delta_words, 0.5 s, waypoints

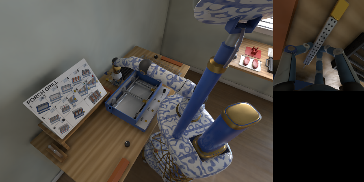R -147 1005 911, -7 100 5, 52 -1 85, 12, tips 0 -26 146, 6 6 143, -5 6 143. Base. Camera 1020, 2 77 63, 100 -3 0

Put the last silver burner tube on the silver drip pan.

R up 48 tipaway 0 close 1t500525487i477484480m524483479 B500500500
